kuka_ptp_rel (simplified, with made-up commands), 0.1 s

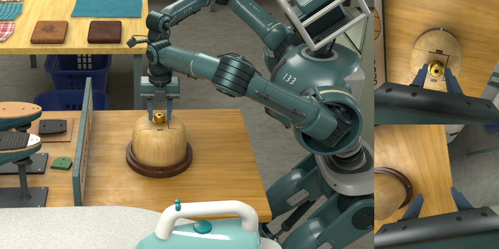R joints 128 41 -124 97 -64 81 -136, 474 -224 133, 1 0 -100, 1 -100 0, 69. L joints 123 11 -116 83 -52 73 148, 474 4 143, 0 -10 -100, -100 3 0, 41. Torso joints 265. Base. Camera 523 1572 1039, -7 -86 -51, -100 7 3

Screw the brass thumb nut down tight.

L: PTP_REL {A1 0.11, A2 -1.06, A3 -0.22, A4 -0.92, A5 -0.08, A6 1.12, A7 -0.07}
